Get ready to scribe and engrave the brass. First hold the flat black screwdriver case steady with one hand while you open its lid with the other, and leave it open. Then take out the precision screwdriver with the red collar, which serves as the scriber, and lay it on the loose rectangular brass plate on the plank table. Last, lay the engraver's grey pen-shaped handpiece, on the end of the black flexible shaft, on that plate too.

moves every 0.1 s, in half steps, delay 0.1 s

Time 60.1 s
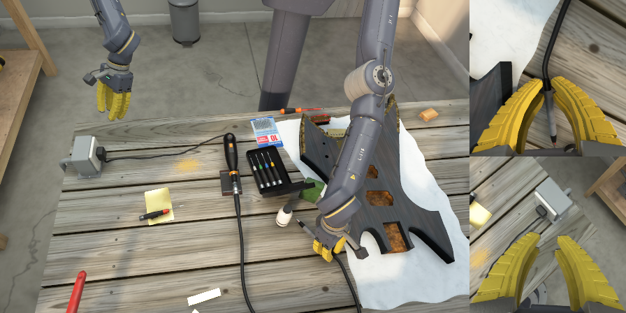C556 R409686414470588464424500565029e397610512 L581724317517597481424501436014e597638405

hold
L501518502
L501516502
L501512502
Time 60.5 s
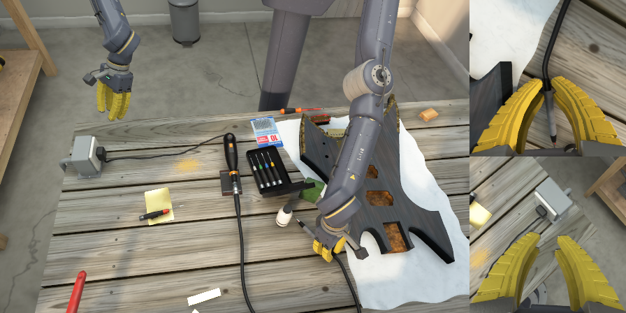C556 R409686413470588464424500565029e397610512 L581724317517597481424501436014e597638405

L501506502
L501498502498498501500
L501490502500498506500
L502484499499500511500
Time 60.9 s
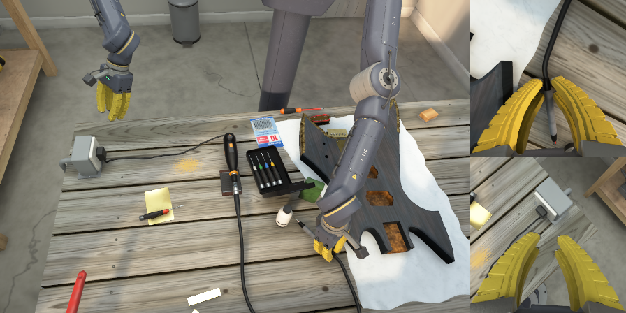C556 R409686413470588464424500565029e397610512 L581723317516597480424499435015e605640405

L505478496500502516500
L505478493501502520500
L505478493501502523500e557494494
L504478492501502526500
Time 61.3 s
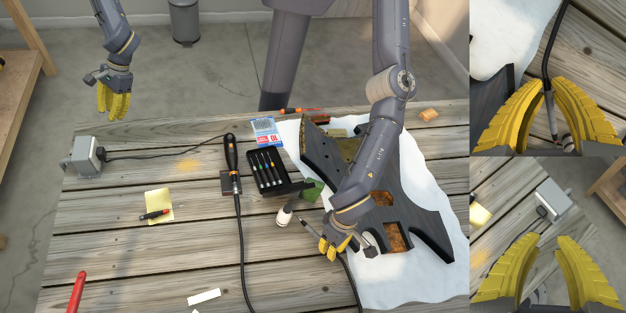C556 R409686413470588464424500565029e397610512 L582719316505598480424491436014e614641404

L505480490500502528500
L504482489500504528500
L504486489501504526500
L501488492500502518500
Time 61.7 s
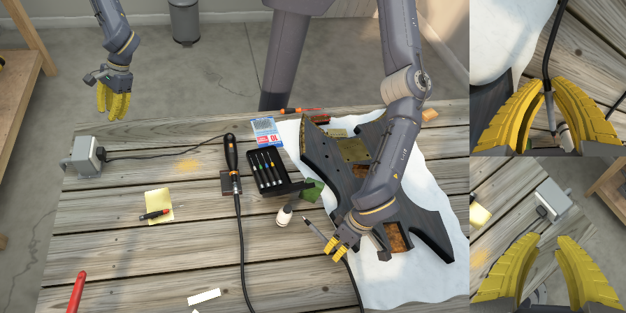C556 R409686413470588464424500565029e397610512 L583715314485597480426476437014e624640404

L502492496501500510500
L502496499500500506500
L500498500
hold
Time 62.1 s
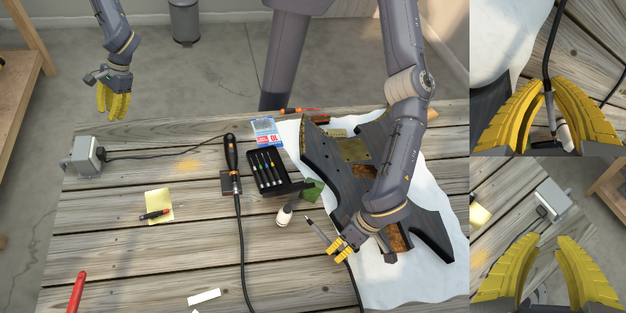C556 R409686413470588464424500565029e397610512 L583714314478596480428471438013e627641404

hold
hold
L498496494501500502500
L493492488501498504500
L483484480501492507500
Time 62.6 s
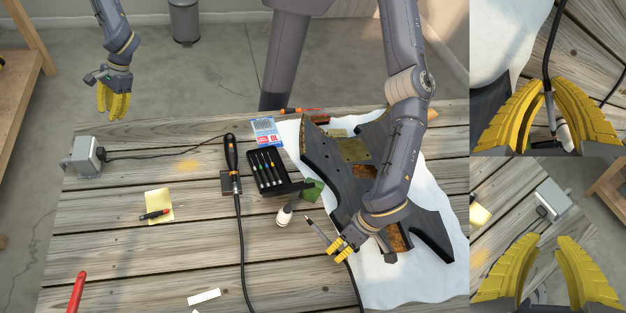C556 R409686413470588464424500565029e397610512 L583714313477595481428470437013e624639403

L475480474499486508500
L458474472499482508500
L444472474499476508500
L431470480499472508500
